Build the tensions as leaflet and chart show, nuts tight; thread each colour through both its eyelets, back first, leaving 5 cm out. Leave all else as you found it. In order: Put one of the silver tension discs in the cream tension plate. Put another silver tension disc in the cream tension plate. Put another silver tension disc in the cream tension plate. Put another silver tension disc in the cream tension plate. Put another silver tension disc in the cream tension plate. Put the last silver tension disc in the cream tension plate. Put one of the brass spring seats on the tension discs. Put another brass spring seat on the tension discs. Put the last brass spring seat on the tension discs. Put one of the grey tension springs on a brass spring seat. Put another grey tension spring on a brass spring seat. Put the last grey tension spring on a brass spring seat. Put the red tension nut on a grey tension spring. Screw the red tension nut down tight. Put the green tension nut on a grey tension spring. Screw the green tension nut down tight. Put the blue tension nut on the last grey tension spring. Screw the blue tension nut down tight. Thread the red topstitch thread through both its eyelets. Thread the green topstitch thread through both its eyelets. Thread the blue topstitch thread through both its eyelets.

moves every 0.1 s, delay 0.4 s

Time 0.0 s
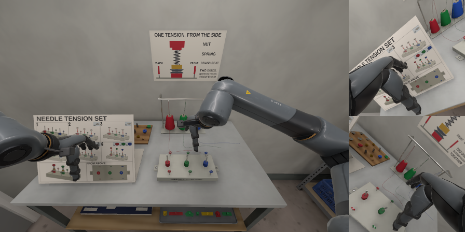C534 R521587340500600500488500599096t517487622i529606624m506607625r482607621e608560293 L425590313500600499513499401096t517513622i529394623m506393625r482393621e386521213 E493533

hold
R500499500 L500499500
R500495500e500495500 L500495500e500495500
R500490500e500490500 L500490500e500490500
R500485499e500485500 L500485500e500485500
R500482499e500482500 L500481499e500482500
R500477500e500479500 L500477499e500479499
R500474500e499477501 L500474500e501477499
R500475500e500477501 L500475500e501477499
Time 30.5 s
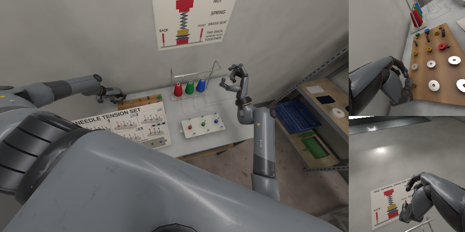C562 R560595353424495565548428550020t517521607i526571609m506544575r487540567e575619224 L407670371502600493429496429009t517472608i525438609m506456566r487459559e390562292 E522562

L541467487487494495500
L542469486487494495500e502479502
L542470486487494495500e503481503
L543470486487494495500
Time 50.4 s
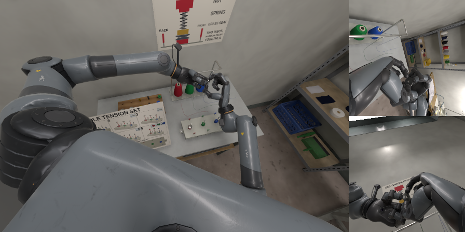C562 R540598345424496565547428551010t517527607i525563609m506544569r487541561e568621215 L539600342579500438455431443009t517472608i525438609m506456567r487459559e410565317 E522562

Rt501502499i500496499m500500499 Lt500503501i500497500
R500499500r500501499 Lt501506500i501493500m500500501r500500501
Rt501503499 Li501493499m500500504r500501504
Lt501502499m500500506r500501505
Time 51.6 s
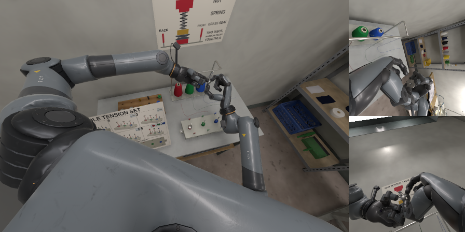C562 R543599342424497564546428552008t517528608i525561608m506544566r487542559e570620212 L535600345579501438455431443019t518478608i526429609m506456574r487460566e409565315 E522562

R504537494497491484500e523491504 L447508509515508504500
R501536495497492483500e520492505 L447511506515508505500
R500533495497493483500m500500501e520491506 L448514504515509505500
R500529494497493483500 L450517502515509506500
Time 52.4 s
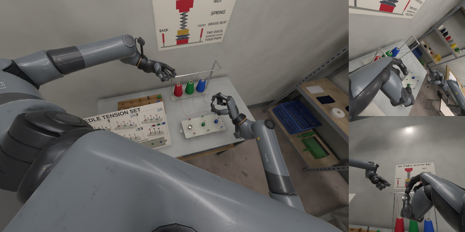C562 R550626333420539545498423564008t517528608i525561608m506544568r487541560e591612211 L492608354563538432449455427019t518478608i526429609m506456575r487460567e394555301 E522562

R499514496497493483500 L458525501514509509500
R500513496497493483500 L458525501514509510500
R500512497496493483500 L459526501514509510500
R499511497496493483500 L459526501514508510500
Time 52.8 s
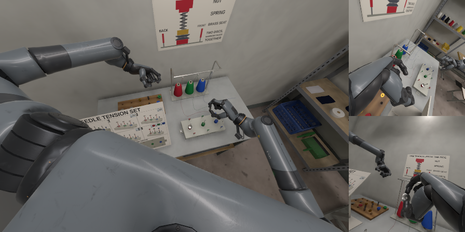C562 R549636331428561533472431566008t517528608i525561608m506544568r487541560e600607215 L472619354547560435444464425019t518478607i526429609m506456575r487460567e390549297 E522562

R499510498496493483500e519480516 L458525501515508510500
R499510499496494483500 L457525501515508509500
R499509499496494483500 L455525502515507509500
R498509498496493483500 L454524502516506509500
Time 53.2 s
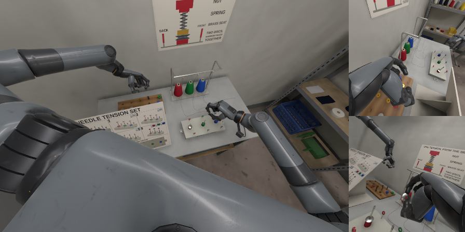C562 R550642329443579523449444565008t517528608i525561609m506544568r487541560e608600220 L453631355530578445439471426019t518478608i526429609m506456575r487460567e389545293 E522562

R498509499496493483500 L452524501516506508500
R498510500496493483500 L453525500516506507500
R497511500495493483500 L455528500517505506500
R497512500495494483500 L459533500518504505500e495513493
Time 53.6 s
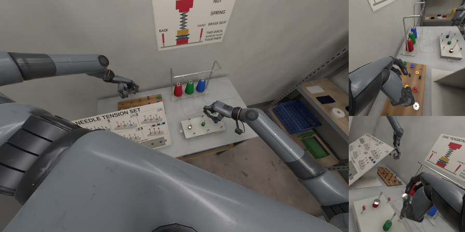C562 R550647328463592513430464562008t517528608i525561609m506544568r487541560e614593227 L433642356513592463435480427019t518478608i526429609m506456575r487460567e387540290 E522562

R498512501496494484500 L470538499516504504500e494525491
R498513501497494486500 L482541499514504502500e494535489
R499515500498497491500 L492535499509502501500e497535492
R499514500 L498525500e500525496
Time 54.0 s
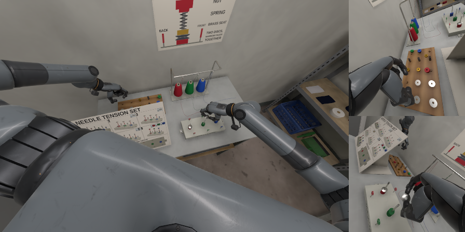C562 R549652328487599503418487556008t517528608i525562609m506544568r487541560e613591236 L413655357502599487430492429019t518478608i526429609m506456575r487460567e386542287 E522562

R501509499 L501512500e501513500
Le500504499
L501500499
hold
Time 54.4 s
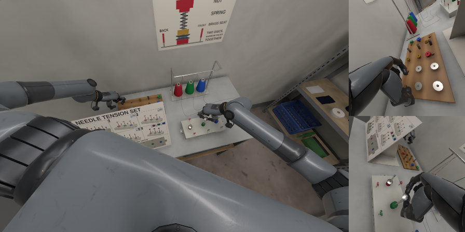C562 R549658328500600500415501552008t517528608i525562609m506544568r487541560e612591241 L408670357500600500428500431019t518478608i526429609m506456575r487460567e385556283 E522562

R499500500
hold
hold
R500500500
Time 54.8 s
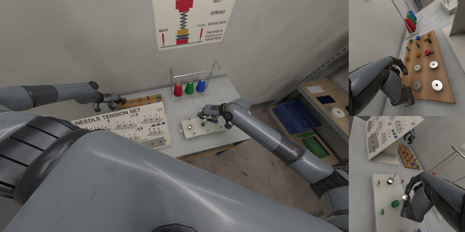C562 R549659328500600500415500552008t517528608i525562609m506544568r487541560e611592241 L408671357500600500428500431019t518478608i526429609m506456575r487460567e384557283 E522562

hold
hold
R500501500 L501508499
R500502500 L502517498
R500504500t500503498i500497500 L502520498499499501500
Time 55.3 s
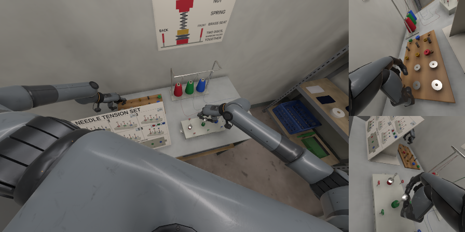C562 R549659328500600500415500552008t517528608i525562609m506544568r487541560e611592241 L408671357500600500428500431019t518478608i526429609m506456575r487460567e384557283 E522562

R500505500m500500499 L501518500
R500505500 L501515500
R501505500 L501511499t500497500i500503500
R501504500 Lt500495500i500505500
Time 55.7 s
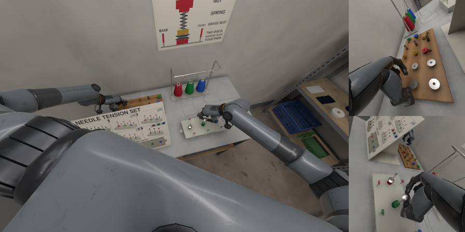C562 R549660328500600500415500552008t517528608i525562609m506544568r487541560e611592241 L408676356500600499428499430019t518478607i526429609m506456575r487460567e385562283 E522562

R500504499i500496498r500500499 L500501500
L500500500i500505500
Li500505500
Lt500499500i500505500
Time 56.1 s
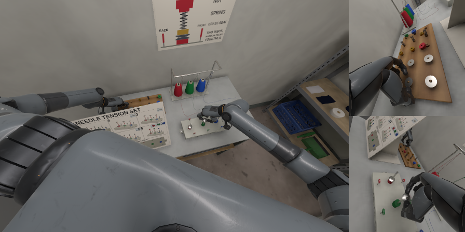C562 R549662328500600500415500552008t517529607i525562610m506544567r487541560e610593241 L409681356499600499428499430016t518476608i526431609m506456575r487460567e386567283 E522562

Lt500498500i500505500
Li500501500
Lt500499499i500502499m500500499r500500499
Lt500497499i500503498m500500497r500500497
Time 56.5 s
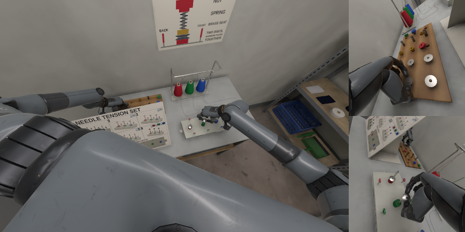C562 R549662328500600500415500552008t517529607i525562609m506544567r487541559e610593241 L409681356499600499429499430010t518473608i525437609m506456575r487460567e386567283 E522562

R501499499
Lt500496499i499505498m500500497r500500497
Lm500500497r500500497
Lt501496498m500500497r500500497
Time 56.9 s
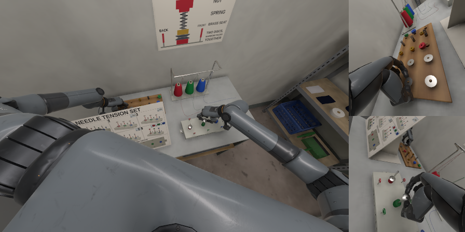C562 R549662328500600500415500552008t517529607i525562609m506544567r487541559e610593241 L409681356499600499429499430009t517473608i525438609m506456574r487460566e386567283 E522562

Lm500500497r500500497
R501505499 L500496500
R500513499 L500489500m500500497r500499498
R500519499 L501481500499499499500
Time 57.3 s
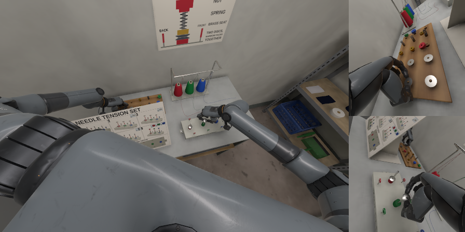C562 R549662328500600500415500552008t516529607i525562609m506544567r487541559e610593241 L409681356499600499429499430009t517473608i525438609m506456570r487460562e386567283 E522562

R500521499 L502475500496497498500e497476504
R500518499 L508470500492496496500e500470510
R501514499 L517464500488494493500
R500509499t501501499i500498499 L525461500486492492500
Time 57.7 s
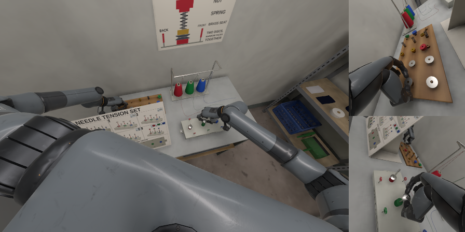C562 R549667328500600500415500552008t516529607i525562609m506544567r487541559e609594241 L409677356500600499429499430009t517472608i525438609m506456567r487459559e386562283 E522562

R500504499t501500500i500499500 L533463498485492492500
R501495499t500499500i500501500 L538465497485493492500
R501484499t500498500i500502500 L541467497486493493500
R500473500t499497501i500503500 L542469497486494493500
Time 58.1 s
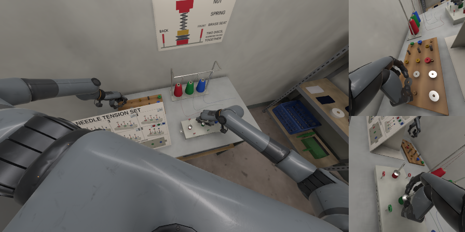C562 R549674328500600500415500552008t516529607i525563609m506544567r487541559e607597242 L416663356509598484436493424009t517472608i525438609m506456566r487459559e386549287 E522562

R500467501t500496500i500503500 L542471496486494492500
R500466501500500502500t501494500i501507499m500500503r500499503 L542471496486494492500
R500470500501501505500m500500505r500499505 L542471496487494493500
R501473500502503509500m500500506r500499506 L543471495487494493500
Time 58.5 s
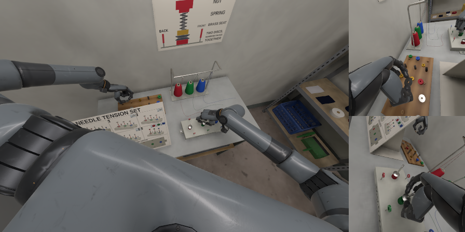C562 R549668328500600500415500552011t516527607i526565610m506544567r487541559e608595241 L433648354522591465442483420009t517472608i525438609m506456566r487459559e387541290 E522562

R502478499503505513500i500501500m500500505 L544471494486494493500
R503481499503506516500r500500503 L544472494486494492500
R503483500503506517500 L543472494487494492500
R502484501504506517500m500500501 L542472495487494492500
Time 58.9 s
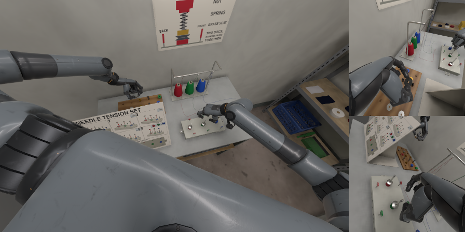C562 R550654328493600502416493554020t517521607i526571609m506544571r487540563e613591238 L452635352535579450448473419009t517472608i525438609m506456566r487459559e389539292 E522562

R502485501504507517500 L542472494486494493500
R502486501504507517500 L543473494485494493500
R502486502504506517500 L544475493485494492500
R501486502504506517500 L545476493486493492500
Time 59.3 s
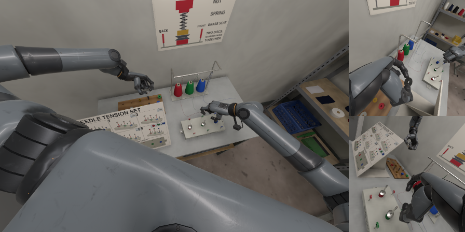C562 R550646328470595509426471560020t517521607i526571609m506544574r487540566e615591230 L472622349549563439451462421009t517472608i525438609m506456566r487459559e390542295 E522562

R501486502504506517500 L546478494486493492500
R501485502504506517500 L547481494485493492500e511516516
R500485503504506517500 L548484494485493493500
R500485503504507517500 L550487494486493493500
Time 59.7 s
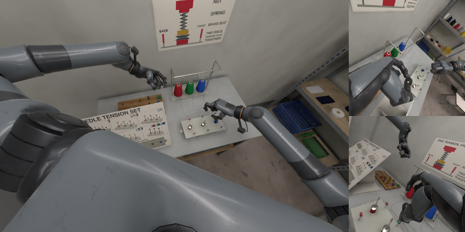C562 R550639329448584519442450564020t517521607i526571609m506544575r487540566e612595223 L491610346560543433454450427009t517472608i525438609m506456566r487459559e392547299 E522562

R500484503504507517500e483515489 L551491495486493494500
R500482504504506517500 L551495495487493494500
R499481504504506517500 L550498496488494495500
R498481504503507517500 L542500497490495496500
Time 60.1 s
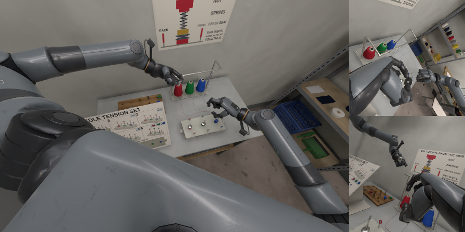C562 R550631331432567529463434565020t517521607i526571609m506544575r487540566e606602217 L513602343571521432455440434009t517472608i525438609m506456566r487459559e398555307 E522562

R498480504503508516500 L529501498494495497500
R498479504504508516500 L516501499497497499500
R497478504504507517500 L506500499
R497477504503507517500 L500500500500499500500
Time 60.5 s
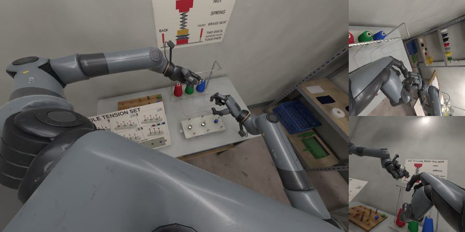C562 R549623333421546540488424564020t517521607i526571609m506544575r487540566e598608213 L534600342577503436455432443008t517472608i525438609m506456566r487459559e408564315 E522562

R497477505503508517500e477511496
R498477505503508517500e475510497
R498476504503508517500
R498478503502507515500
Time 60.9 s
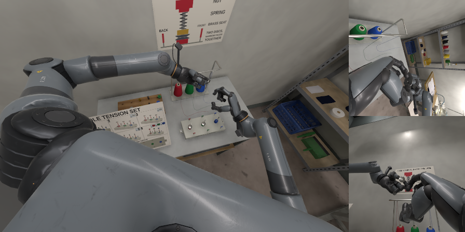C562 R548613335417524551514421560020t517521607i526571609m506544575r487540566e587614210 L539600342578500438455430444008t517472608i525438609m506456566r487459559e411565317 E522562

R498483503502506512500
R498488502502504508500
Re488503501
R500499500500500501500
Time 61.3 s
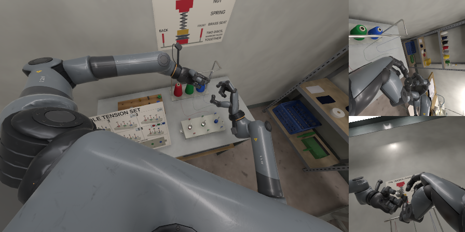C562 R548602337421502561540426554020t517521607i526571609m506544575r487540566e576618209 L539600342579500438456431443008t517472608i525438609m506456566r487459559e410565317 E522562

hold
hold
R500500500
R499500501
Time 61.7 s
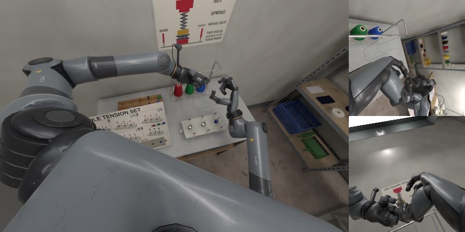C562 R548599338423495564547428551020t517521607i526571609m506544575r487540566e571620209 L539600342579500438456431443008t517472608i525438609m506456566r487459559e410565317 E522562

R493500506500501500500
R487501512
R486500513500501500500 Lt502496498r500499500
R488499510
R490500508499501499500 L500500500
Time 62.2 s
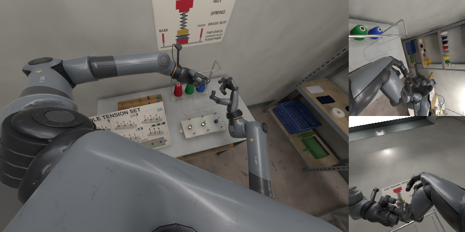C562 R547599338423495564547428551020t517521607i526571609m506544575r487540566e570620210 L539600342579500438456431443008t517472608i525438609m506456566r487459559e410565317 E522562

R492500506
R496499503500500500500
hold
R500500500
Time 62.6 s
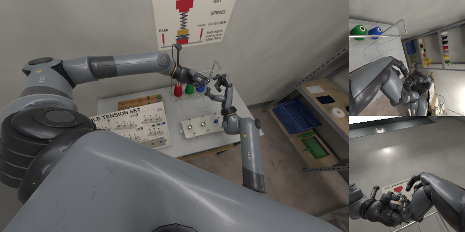C562 R542599343424495565548428551020t517521607i526571609m506544575r487540566e567621214 L539600342579500438456431443009t518472608i525438609m506456566r487458559e411565317 E522562

Rt500502501i500497500
Rt500505501i499495500
hold
Rt500504500i499495500
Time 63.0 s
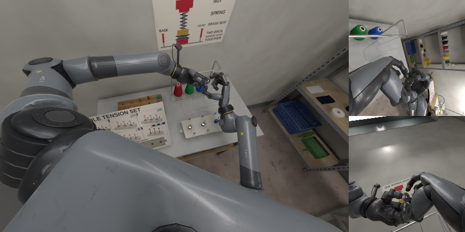C562 R540599345424496565548428551020t517521607i526571609m506544575r487540566e567621215 L539600342579500438456431443009t518472608i525438609m506456566r487458559e410565317 E522562

Ri499495500
Ri499495500
Rt500499500i500499500
Rt501500499i500498499m500500499
Rt501503498i500496497m500500497r500500497
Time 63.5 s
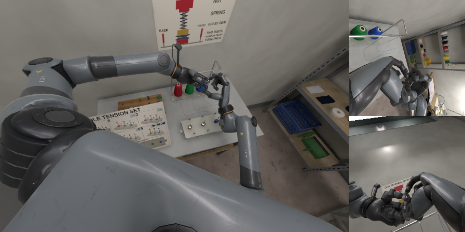C562 R540599345424496565548428551012t517526608i526565609m506544575r487540566e567621215 L539600342579500438456431443009t518472608i525438609m506456566r487458559e410565317 E522562

Rt501505498i500494497
Rm500500497r500500497
Rm500500497r500500497
Rt500502500i500497500m500500497r500500497
Rm500500497
Rm500500497r500501498
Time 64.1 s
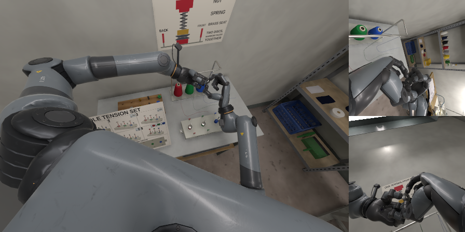C562 R540599345424496565548428551009t518527607i525563608m506544572r487540564e567621215 L539600342579500438456431443008t518472608i525438609m506456566r487458559e410565317 E522562

Ri500497499 Lt501497499i500504498
Rm500500499 Lt500499500i500501500
Lt500501500i500499500
Lt500502500
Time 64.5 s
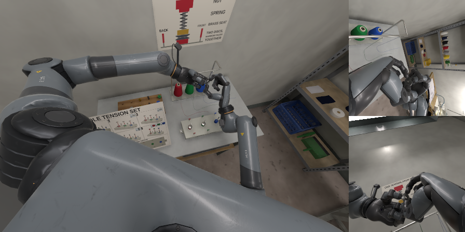C562 R540599345424496565548428551008t518529607i525562609m506544569r487540561e567621215 L539600342579500438456431443008t518472608i525438609m506456566r487458559e410565317 E522562

Lt500503500i500498500
Lt500503501i500497500
Lt500506501i501492500m500500501r500500501
Li501491499m500500505r500501504
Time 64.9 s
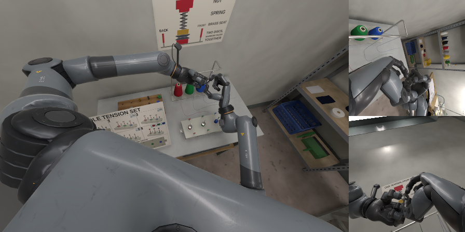C562 R540599345424496565548428551008t517529607i525562609m506544567r487541560e567621215 L539600342579500438456431443009t517472607i525437609m506456566r487458559e410565317 E522562

Lt500503500i501494500m500500506r500501505
Lt500500499i500499500m500500506r500501505
R501500499 L498500501i500501500m500500504r500501504
R508500493t500500499i500498499 L492500507m500500503
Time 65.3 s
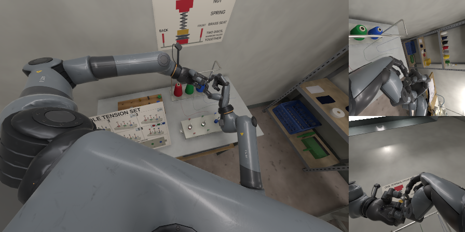C562 R540599345424496565548428551008t517529607i525561609m506544567r487541560e567621215 L539600342579500438456431443017t517477608i526432609m506456567r487458559e410565317 E522562

R515501487500499498500 L483500513501501500500e494497496
R518502486498497492500 L472500516506503502500r500500501
R518505487496494487500e546487491 L463499517512505504500
R517508490496493484500e549484495 L456500513515506505500
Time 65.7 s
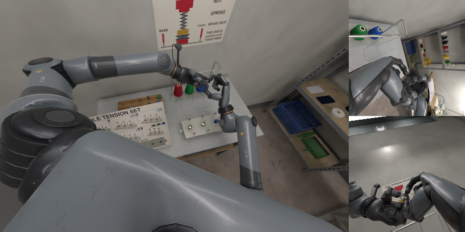C562 R540599344424496565548428551008t517529607i525561609m506544567r487541560e567621214 L538600342579500438456431443020t517479607i526429609m506456574r487460565e410565316 E522562

R515511493496492484500e543483499 L452502508515507506500
R512515495496492484500e537482503 L451505503515508507500
R510517497496493483500 L451509500515509507500
R510519499496493483500 L452513498515509507500
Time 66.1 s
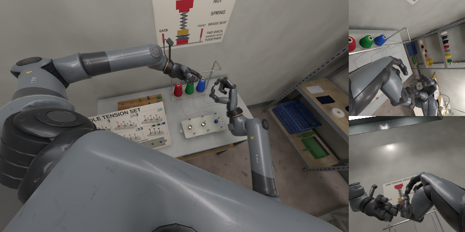C562 R548601338421509560534424556008t517528607i525561608m506544567r487541560e583616210 L525600349575511435455436437019t517478607i526429609m506456575r487460567e403561312 E522562

R509520499496492483500 L454515497515508508500
R509521500496492483500 L455517497515508508500
R509521501496493483500 L456520498514509508500
R508521501496493484500 L457523499513509509500
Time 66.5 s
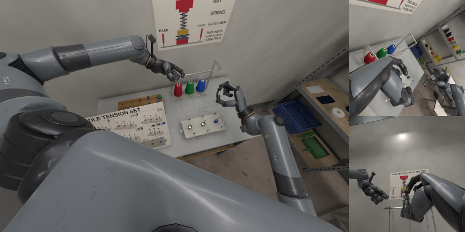C562 R553608336420532550508423563008t517528607i525561608m506544567r487541560e598608211 L503604350565533432453447429019t517478607i526429609m506456575r487460567e395552304 E522562

R508521501496493484500e520481513 L458524501514508509500
R509521500496493483500 L459525503514508509500
R510520500496493483500 L460526504514508509500
R509520499495493483500 L460527505515508509500
